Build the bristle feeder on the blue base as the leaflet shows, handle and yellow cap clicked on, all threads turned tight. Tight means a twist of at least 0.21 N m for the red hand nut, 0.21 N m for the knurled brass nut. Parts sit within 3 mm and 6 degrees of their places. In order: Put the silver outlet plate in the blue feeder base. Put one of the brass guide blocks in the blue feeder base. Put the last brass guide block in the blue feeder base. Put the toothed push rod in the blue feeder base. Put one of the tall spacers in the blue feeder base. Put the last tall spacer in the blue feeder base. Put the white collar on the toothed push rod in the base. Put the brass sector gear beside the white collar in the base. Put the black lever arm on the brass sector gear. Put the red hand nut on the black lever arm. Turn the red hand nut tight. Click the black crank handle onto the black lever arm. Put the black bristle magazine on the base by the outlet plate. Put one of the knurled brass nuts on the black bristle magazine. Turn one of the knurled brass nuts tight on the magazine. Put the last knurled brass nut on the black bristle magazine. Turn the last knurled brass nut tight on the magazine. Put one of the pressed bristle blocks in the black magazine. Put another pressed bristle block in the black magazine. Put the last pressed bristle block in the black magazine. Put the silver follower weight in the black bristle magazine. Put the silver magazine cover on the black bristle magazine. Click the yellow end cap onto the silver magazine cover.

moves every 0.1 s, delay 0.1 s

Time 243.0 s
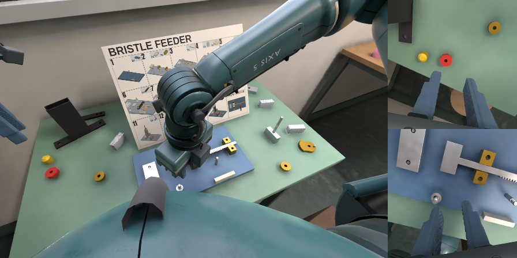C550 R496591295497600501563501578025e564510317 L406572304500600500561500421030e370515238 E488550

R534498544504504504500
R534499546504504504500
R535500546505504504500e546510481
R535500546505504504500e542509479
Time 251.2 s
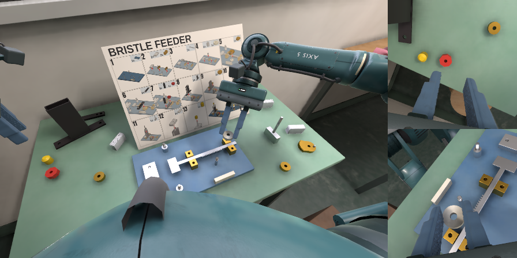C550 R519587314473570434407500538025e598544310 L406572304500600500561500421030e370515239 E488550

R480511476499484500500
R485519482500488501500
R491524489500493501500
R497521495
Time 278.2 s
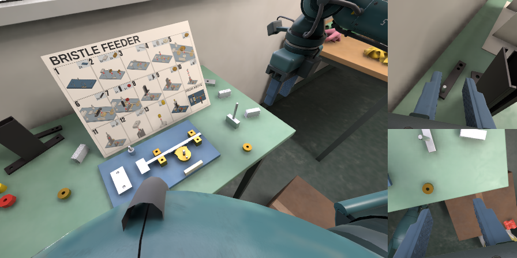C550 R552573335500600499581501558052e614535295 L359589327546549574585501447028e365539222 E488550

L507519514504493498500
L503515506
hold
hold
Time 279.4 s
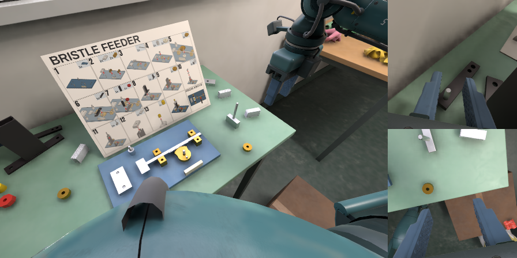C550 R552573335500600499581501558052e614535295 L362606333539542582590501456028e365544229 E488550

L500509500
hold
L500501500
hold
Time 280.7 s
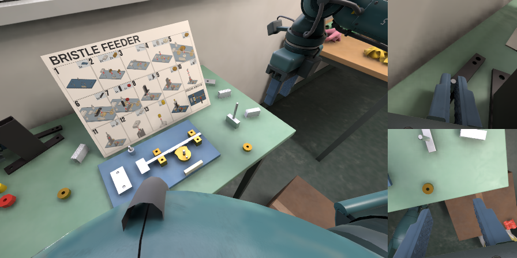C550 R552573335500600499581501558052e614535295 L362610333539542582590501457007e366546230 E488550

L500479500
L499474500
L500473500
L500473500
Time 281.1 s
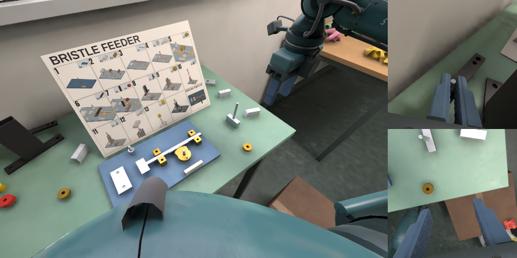C550 R552573335500600499581501558052e614535295 L362602333539542582590501457007e365543227 E488550

L500473500
L500473500
L500474500
L501474500
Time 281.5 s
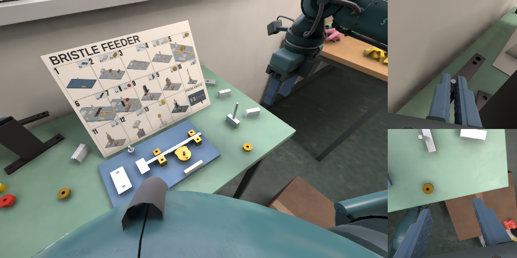C550 R552573335500600499581501558052e614535295 L362591333539543582590501457007e365540223 E488550

L501473499
L503470495
L506466489
L511466480
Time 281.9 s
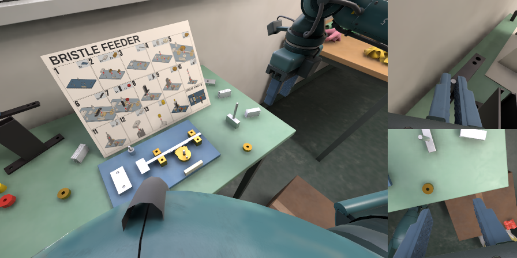C550 R552573335500600499581501558052e614535295 L363580332539543582590501457007e365538218 E488550

L517472471
L521482463
L524493458e513515454
L524504457e516517453
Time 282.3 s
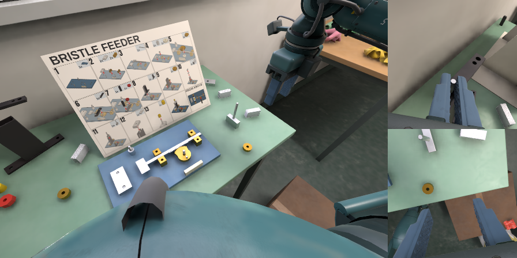C550 R552573335500600499581501558052e614535295 L369569321538543582590501457007e367540204 E488550

L523514461501500499500
L519522468
L515527475
L510529482
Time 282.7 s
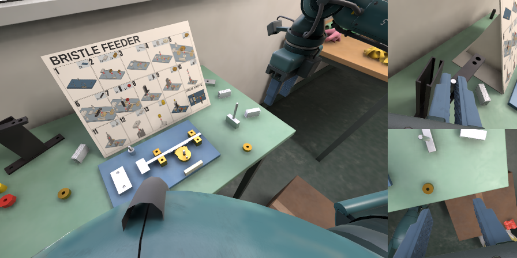C550 R552573335499600499581501558052e614535295 L378574305538542582591501458007e373546187 E488550

L507531486
L506532490500500500500e505509494
L505534492e504511496
L503534494e502510500
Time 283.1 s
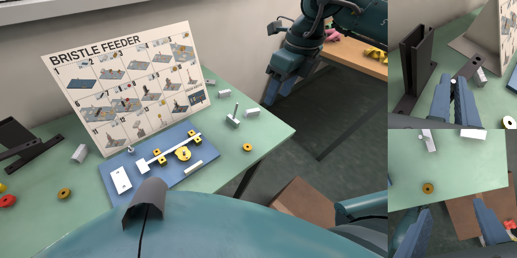C550 R552573335500600499581501558052e614535295 L382587299538542582591501458007e377549182 E488550

L501534495e501510502
L501532497e500511504
L501530498e500512504
L500522499e500509504
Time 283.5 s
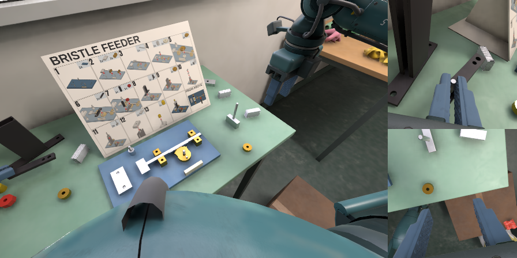C550 R552573335500600499581501558052e614535295 L383601297538542582590501457007e377553183 E488550

L500510500e500504502
hold
hold
hold
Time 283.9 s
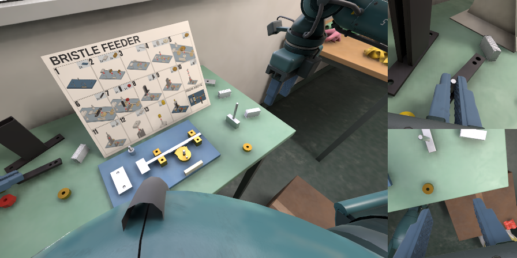C550 R552573335500600499581501558052e614535295 L383607297538542582591501458007e377556184 E488550

L500504500
L500508500
L500508500
L500505499
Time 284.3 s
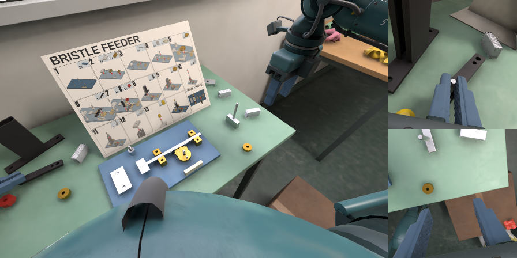C550 R552573335500600499581501558052e614535295 L383609297538542582590501457007e377556184 E488550

L500505499e496494504
L500504500e493487506
Le495491505
hold
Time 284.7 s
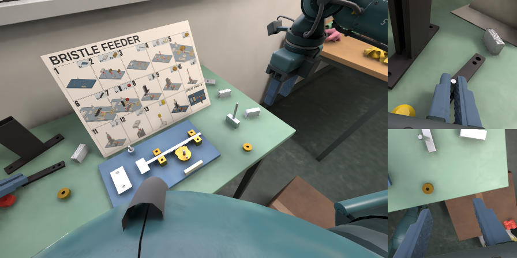C550 R552573335500600499581501558052e614535295 L383611297538542582591501458007e376554186 E488550

L500500500
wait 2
L501499500499501500500
L502496501498503500500
L505492503497506501500e495492506
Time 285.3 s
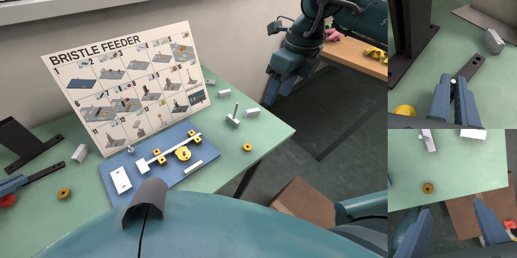C550 R552573335500600499581501558052e614535295 L383611297539542582590501457007e375553186 E488550

L508487505496509502500e493490510
L513483506494512504500e491486515
L516479507492516506500e490485518
L519476506489520508500e489487524
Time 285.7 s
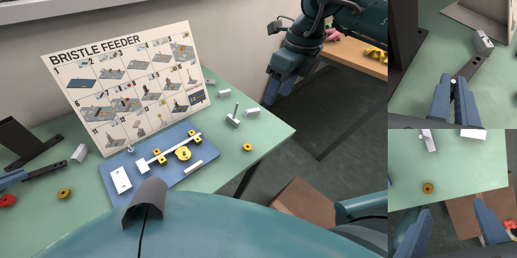C550 R552573335500600499581501558052e614535295 L386606299547549574584500446007e372548190 E488550

L519474503487524511500e489489528
L517474500486525515500e489488532
L513473498485525520500
L507472496484524524500
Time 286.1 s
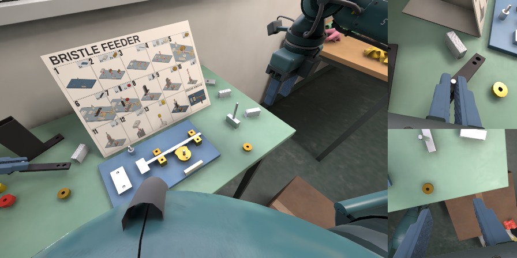C550 R552573335500600499581501558052e614535295 L394596300557568546563500422007e368543201 E488550

L499470496485521528500
L490467498487515529500
L485464501488509527500
L483462503490503524500
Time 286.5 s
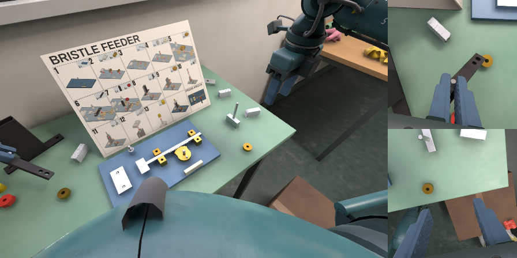C550 R552573335500600499581501558052e614535295 L393583299534593515538501407007e365535216 E488550

L485463504492499519500e502484527
L488467504495497514500e502489520
L492476503496497510500e502492516
L495483502497498507500e502494512
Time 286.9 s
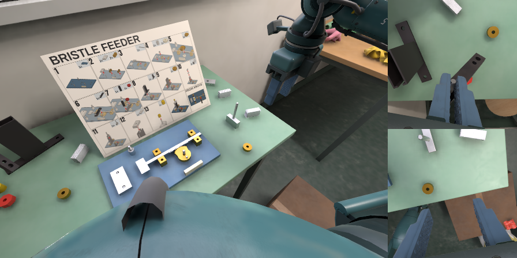C550 R552573335500600499581501558052e614535295 L387568300506600503537500407007e365528227 E488550

L498492501
hold
hold
hold
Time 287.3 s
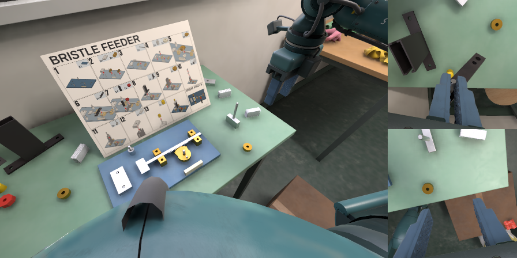C550 R552573335500600499581501558052e614535295 L386564301500600500539500408007e366526230 E488550

hold
L500500500500500500511
hold
hold
hold
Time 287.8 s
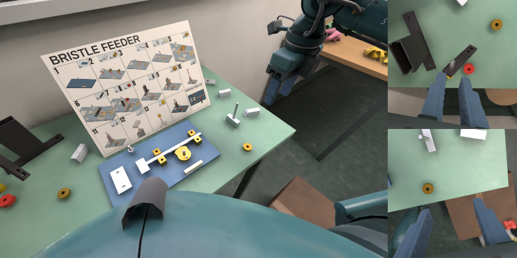C550 R552573335500600499581501558052e614535295 L386564301500600500539500408018e366526230 E488550

L500497500
L500492500
L500487500
L500485500
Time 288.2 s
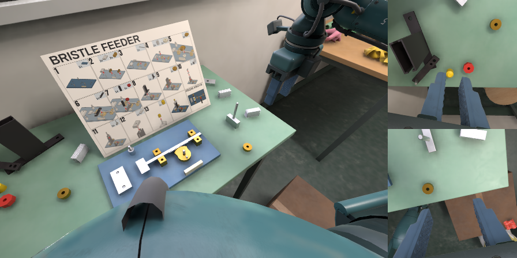C550 R552573335500600499581501558052e614535295 L386562301500600500539500408018e366526231 E488550

L500488500
hold
hold
hold
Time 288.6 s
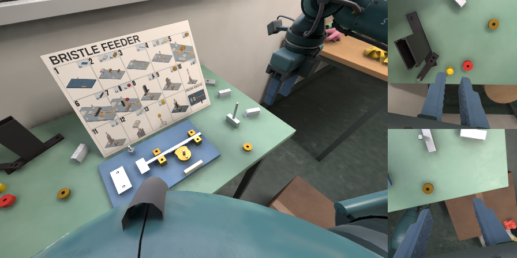C550 R552573335500600499581501558052e614535295 L386558301500600500539500408018e366525231 E488550

B498499505
B491497519
B482494538
R500499498 B475492552
L500499498 B473490557
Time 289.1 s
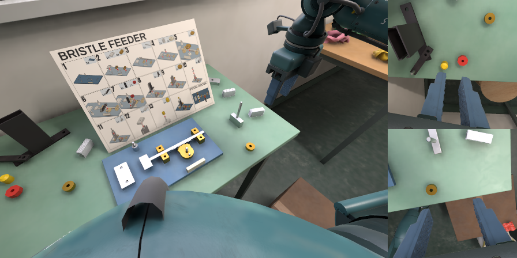C550 R552573334499600499581501558052e614535294 L386558300500600500539500408018e366525231 E488550

B475491553
B481493540
B491497521
hold
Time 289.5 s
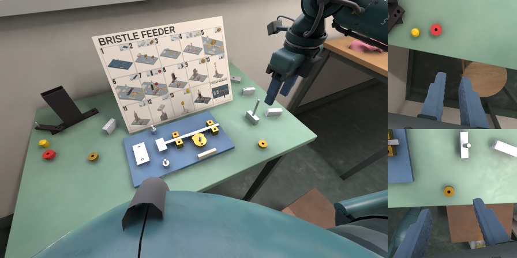C550 R552572335500600499581501558052e614535295 L386558301500600500539500408018e366525231 E488550

hold
hold
hold
hold
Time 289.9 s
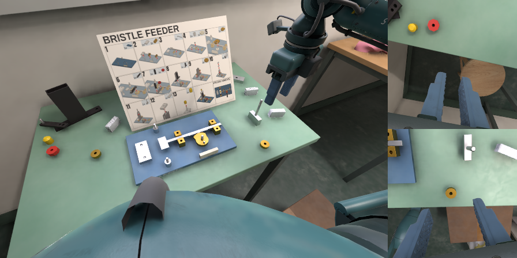C550 R552573334500600499581501558052e614535295 L386558300500600500539500408018e366525231 E488550

hold
L504508506500500499522
L508517513501500498500
L512528521502500496500
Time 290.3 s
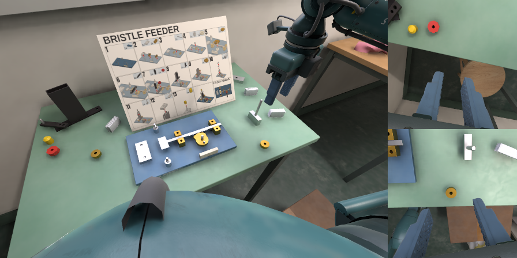C550 R552573335500600499581501558052e614535295 L387560302501600500539500408029e366525232 E488550

L515534526502500495500
L518538529502500494500
L519539531503500494500
L518540531503500494500
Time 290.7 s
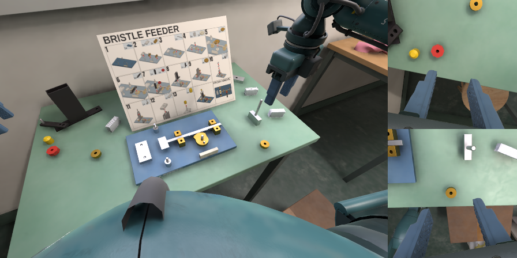C550 R552573334500600499581501558052e614535295 L393574313508600503539499408040e367527239 E488550

L518539531503500494500
L518539531503500494500e508508526
L518539531503500495500e509509525
L518539530503499495500e510512525
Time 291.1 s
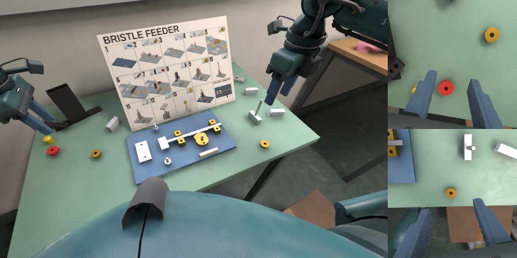C550 R552573334500600499581501558052e614535295 L401591326516599506539499408040e370531249 E488550

L517538529503499495500e511516525
L514533524503500495500e510513520
L509526517e508511515
L505514508
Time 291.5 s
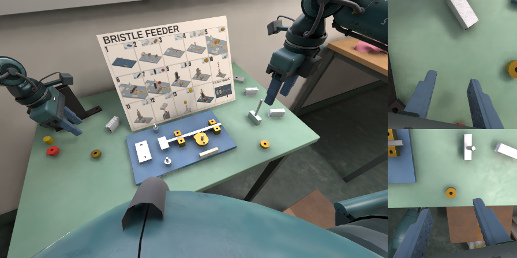C550 R552573334500600499581501558052e614535295 L407605337523597509539500408040e375536260 E488550

L501504503
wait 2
L500500500
L500498500
L500489500
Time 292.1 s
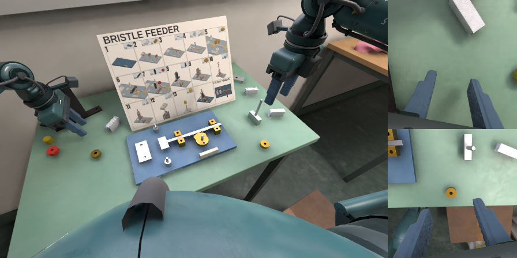C550 R552573334500600499581501558052e614535295 L408608338523597510539500408040e376538262 E488550

L500478500
L500467500
L500460500
L500456500
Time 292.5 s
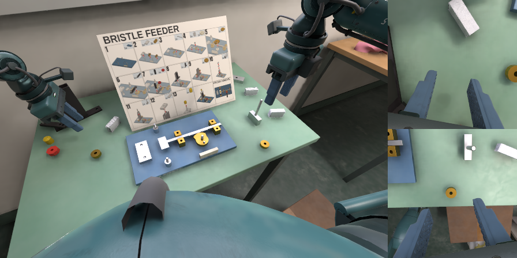C550 R552573334500600499581501558052e614535295 L408600338523597510539500408040e375535261 E488550

L500456500
L500462500
L500470500
L500483500
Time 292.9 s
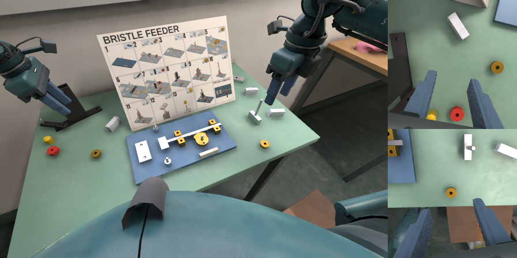C550 R552573334500600499581501558052e614535295 L408582338523597510539500408040e375529260 E488550

hold
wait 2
L500500500
B501500500
B509502500
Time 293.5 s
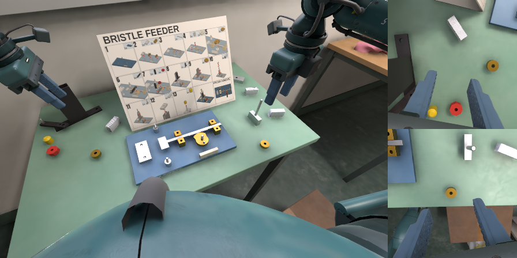C550 R552573334500600499581501558052e614535295 L408578338523597510539500408040e376527260 E488550

B522504500
B531506500
B529505500
B516503500
